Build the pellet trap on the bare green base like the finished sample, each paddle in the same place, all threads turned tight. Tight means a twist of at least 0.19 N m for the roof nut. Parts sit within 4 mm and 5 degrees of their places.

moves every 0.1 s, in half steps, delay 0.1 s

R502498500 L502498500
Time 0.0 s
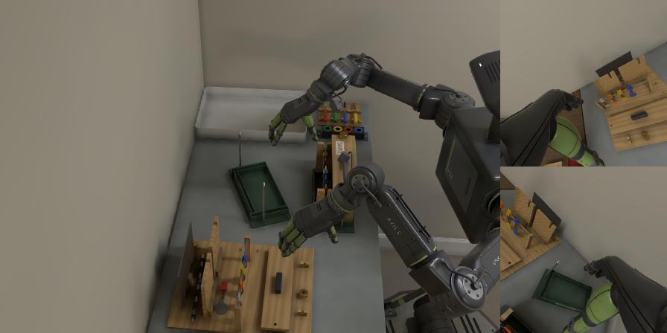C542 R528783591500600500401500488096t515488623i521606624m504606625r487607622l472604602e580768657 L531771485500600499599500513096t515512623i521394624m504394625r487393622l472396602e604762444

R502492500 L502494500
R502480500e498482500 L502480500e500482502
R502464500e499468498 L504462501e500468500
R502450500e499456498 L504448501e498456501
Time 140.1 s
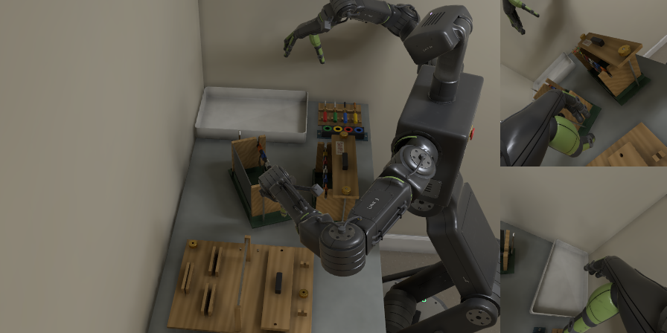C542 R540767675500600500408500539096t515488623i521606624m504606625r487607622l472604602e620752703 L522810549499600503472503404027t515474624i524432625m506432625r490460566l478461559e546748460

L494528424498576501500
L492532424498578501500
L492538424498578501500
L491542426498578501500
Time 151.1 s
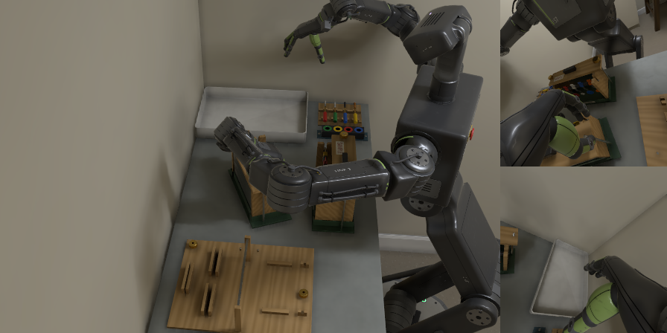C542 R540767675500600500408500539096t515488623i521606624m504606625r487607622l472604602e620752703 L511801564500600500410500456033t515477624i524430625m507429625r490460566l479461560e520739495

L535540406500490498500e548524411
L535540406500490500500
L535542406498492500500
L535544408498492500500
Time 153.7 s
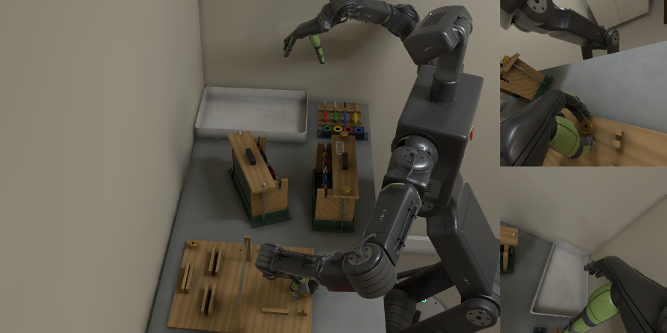C542 R539767675500600500408500539096t515488623i521606624m504606625r487607622l472604602e620752703 L534843504499600500421499439033t515477624i524430625m507429625r490460566l479461560e560755452

hold
Lt500496500i500505500m500505500
hold
Li500505500m500505500
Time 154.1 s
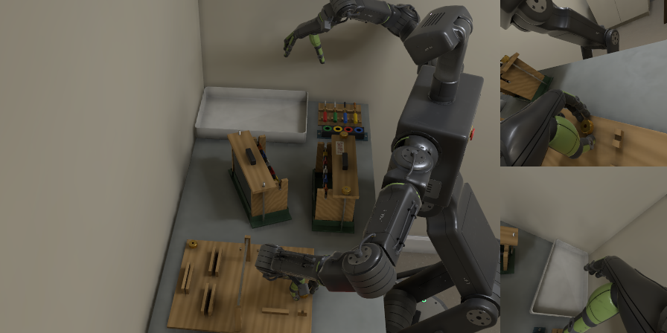C542 R540767675500600500408500539096t515488623i521606624m504606625r487607622l472604602e620752703 L534843504499600500420499439028t515475624i524432625m507432625r490460566l479461560e560755452

Lt500497500i500505500m500505500
Lt500497500i500505500m500505500
Li500505500m500505500
Lt499500500i499501500m500501500
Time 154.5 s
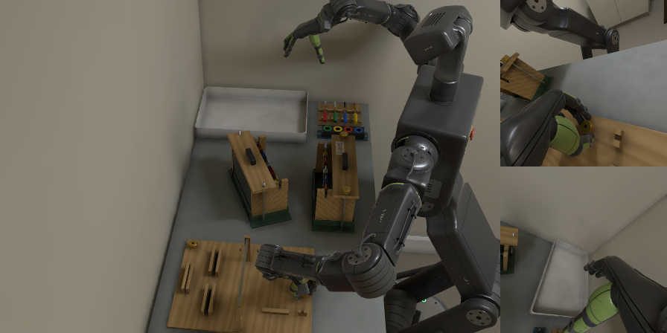C542 R540767675500600500408500539096t515488623i521606624m504606625r487607622l472604602e620752703 L534843504499600500420499439020t515473624i524437626m507437625r490460566l479461560e560755452

Lt500493499i499503499m500502499r500500499l500500499
Lt501486496i499505498m499505497r500500497l500500497
Lt502482495i499507498m499507497
L502492500t502484495i499507497r500500497
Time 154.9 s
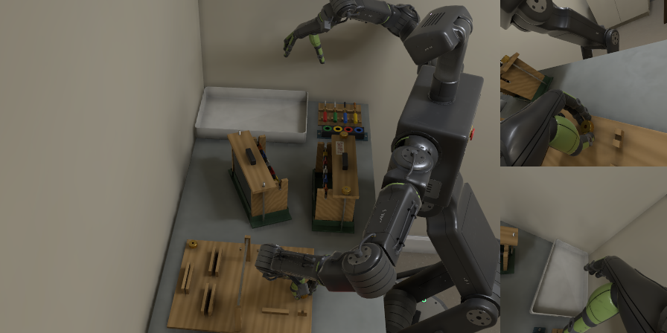C542 R540767675500600500408500539096t515488623i521606624m504606625r487607622l472604602e620752703 L534843504499600500420499439018t515471624i524438625m506438625r490460564l478461558e560755452

L502478500t501484495i498509497m500508497r500500497l501499498
L500462510500494500500l501499498
L493448527500482500500r500500497l501499498
L486438548500468500500r500499497l500500498
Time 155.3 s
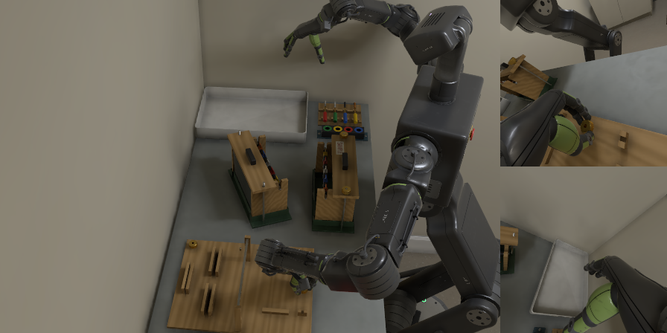C542 R540767675500600500408500539096t515488623i521606624m504606625r487607622l472604602e620752703 L533838505499600500423499437017t516470624i524438625m506438625r490460561l479460555e561755452

L480436567500454500500
L477436579500448500500r500499497l500500498
L476434581500446500500
L476434581500446500500
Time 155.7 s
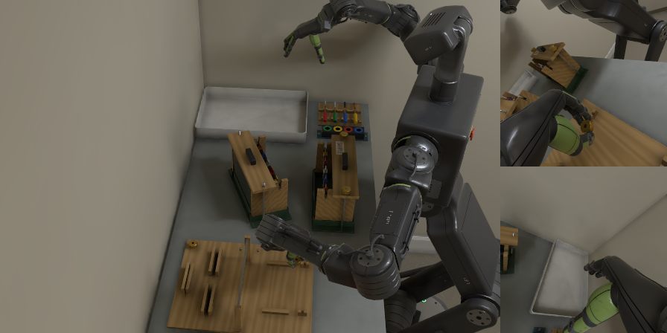C542 R540767675500600500408500539096t515488623i521606624m504606625r487607622l472604602e620752703 L528824520499600499448499415017t515470624i524438625m506438625r490459558l478460553e562755451

L477436579502446500500r500499499l500499499
L474438580502444500500
L474442582500442500500
L473446586500440500500r500499499l500499499
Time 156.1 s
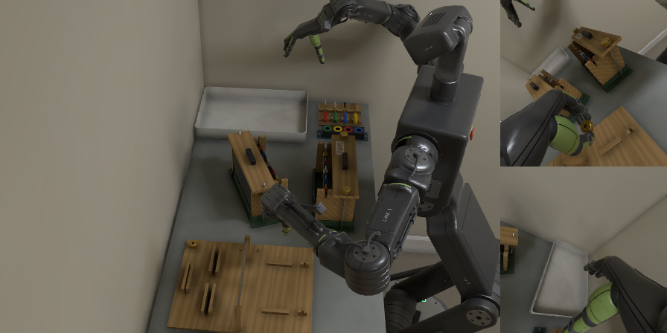C542 R540767675500600500408500539096t515488623i521606624m504606625r487607622l472604602e620752703 L522811537499600499486499401017t515470624i524438625m506438625r490458557l478459552e558754453

L472452590502438500500
L472458590502438500500
L472462590500438500500
L472464590500436500500
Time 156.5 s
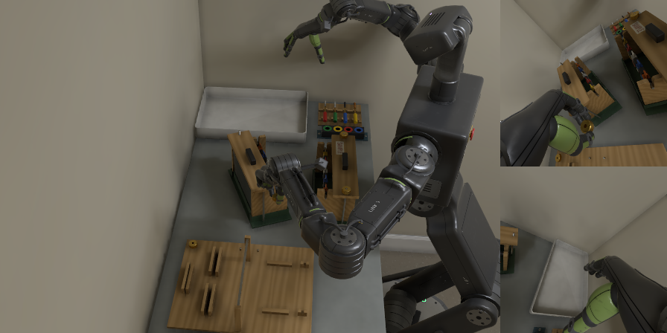C542 R540767675500600500408500539096t515488623i521606624m504606625r487607622l472604602e620752703 L515802556500600499530499405017t516470624i524438625m506438625r490457556l478458551e546750460

L472464592502436500500e419458589
L469464593502434500500e420452608
L469464593502434500500
L469468593502434500500t500485496
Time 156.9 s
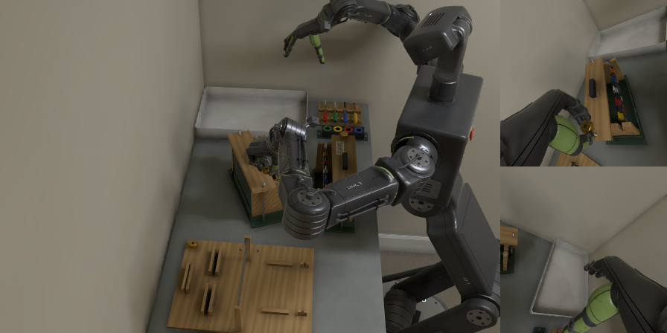C542 R540767675500600500408500539096t515488623i521606624m504606625r487607622l472604602e620752703 L508795576500600499570499429017t516470624i524438625m506438625r490457556l478458551e528741479

L469478595500432500500
L468490597500432502500
L468504597500432502500
L469514595500434500500e491496656
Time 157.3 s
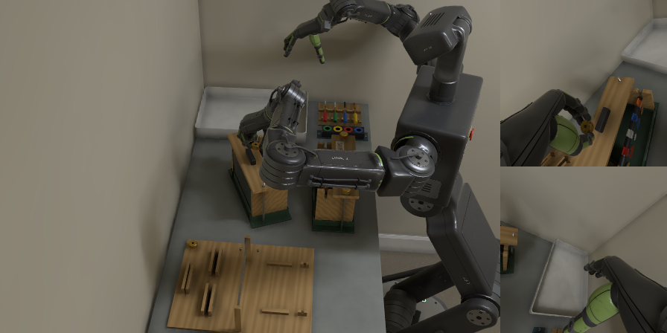C542 R540767675500600500408500539096t515488623i521606624m504606625r487607622l472604602e620752703 L500791597500600499596500471017t515471624i524439625m506439625r490457556l478458551e517735510

L469522593502434500500e504510653
L470524589501436502500e518520648
L472526584500440500500e530530641
L476522572500448500500e538534624
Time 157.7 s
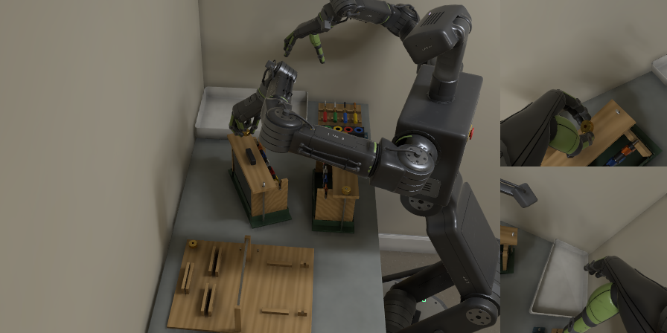C542 R540767676500600500408500539096t515488623i521606624m504606625r487607622l472604602e620752703 L493796618500600499598500518017t515471624i524439625m506439625r490457556l478458551e517736542

L480516557501460502500
L487510538501472502500
L494506517502484500500e519526542
L499502506502492500500e509522521
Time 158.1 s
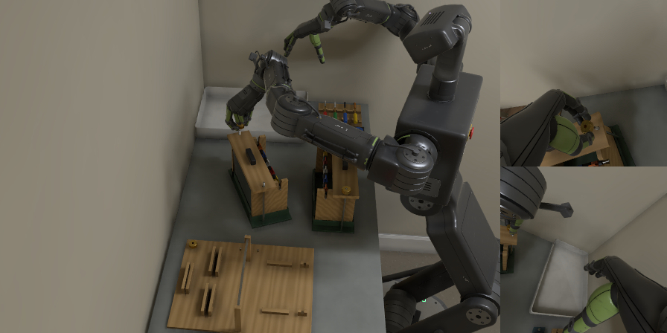C542 R540767676500600500408500539096t515488623i521606624m504606625r487607622l472604602e620752703 L489800630500600499590500544017t515471624i524439625m506439625r490457556l478458551e524742564

L499500498500498500500t500484495e504514509
hold
hold
hold
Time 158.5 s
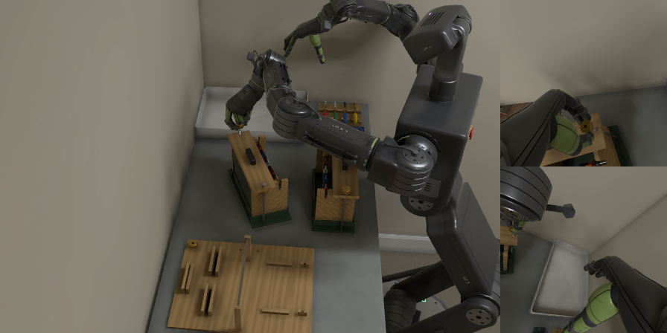C542 R540767675500600500408500539096t515488623i521606624m504606625r487607622l472604602e620752703 L488800630500600499589500546017t515471624i524439625m506439625r490457556l478458551e525745566

hold
hold
L501498494
hold
hold
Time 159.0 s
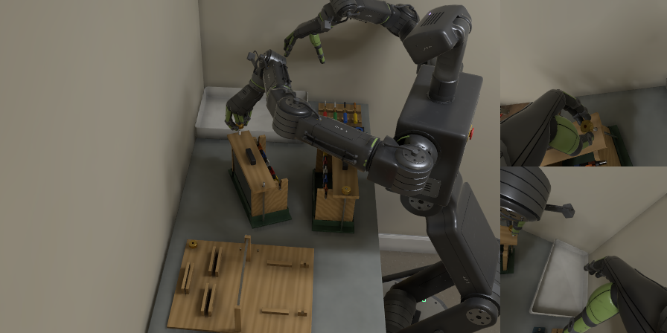C542 R540767675500600500408500539096t515488623i521606624m504606625r487607622l472604602e620752703 L488800630500600499589500546017t515471624i524439625m506438625r490457556l478458551e525745566

hold
L499504498500500502500
L499510498499500504500
L500512498e501524504
L502512499
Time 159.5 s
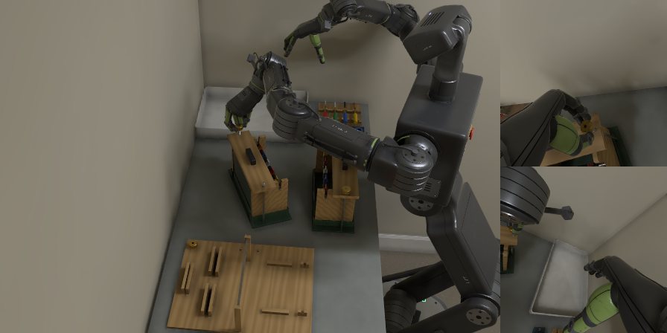C542 R540767675500600500408500539096t515488623i521606624m504606625r487607622l472604602e620752703 L488802630498600499589502546017t515471624i524439625m506438625r490457556l478458551e525746566

L501512496
L501510496
L501510496
L501510496500504502500
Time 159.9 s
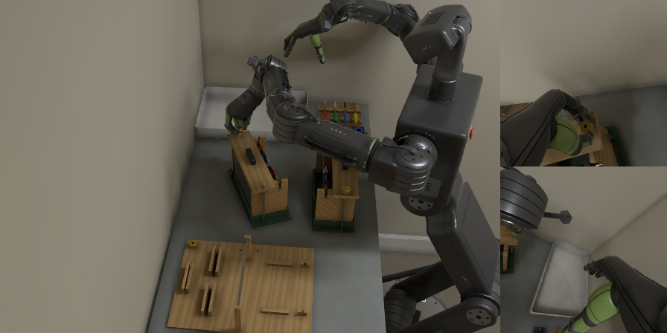C542 R540767675500600500408500539096t515488623i521606624m504606625r487607622l472604602e620752703 L488805630498600499589502546017t515471624i524439625m506439625r490457556l478458551e525749566

L501506496500522502500
L501500496500544500500e476508455
L501500496500570498500
L501500496500590498500
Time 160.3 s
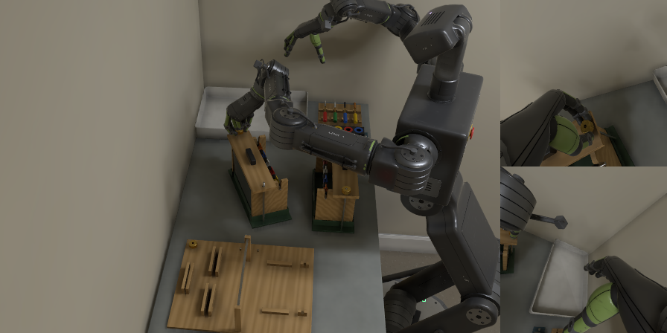C542 R540767676500600500408500539096t515488623i521606624m504606625r487607622l472604602e620752703 L488806630498600499597502524017t515471624i523439625m506439625r490457556l478458551e522750562

L503498497502598500500
L503498495502600500500
L505500495500600500500
Re500500502 L505498495500600500500e487508435
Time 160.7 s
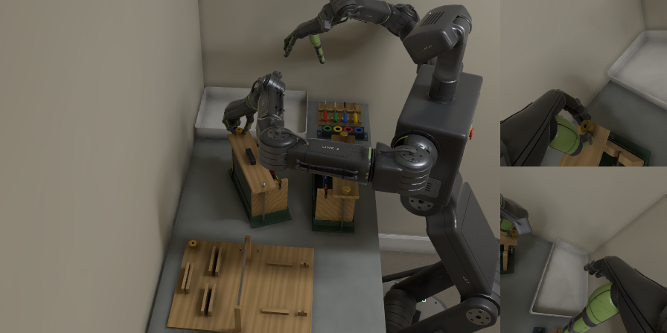C542 R540767675500600500408500539096t515488623i521606624m504606625r487607622l472604602e620752703 L488806630498600501589502455017t515470624i524438625m506438625r490457556l478458551e515751543

L503498495500594500500
L503498495502584499500
L503498495502580499500
L503498495500578498500
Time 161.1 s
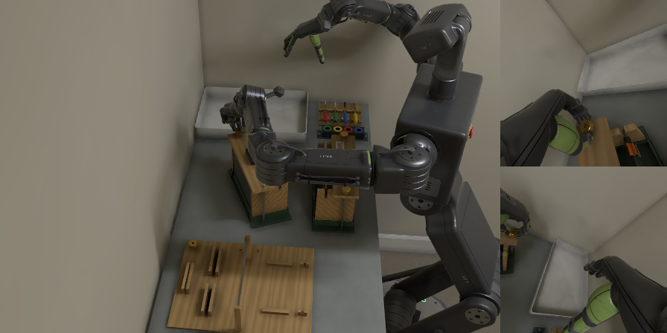C542 R540767676500600500408500539096t515488623i521606624m504606625r487607622l472604602e620752703 L488806630499600501542502409017t515469624i524438625m506438625r490457556l478458551e513753532

L503498495500578500500
L503498495500582500500
L503498495500584498500
L503498495500578498500
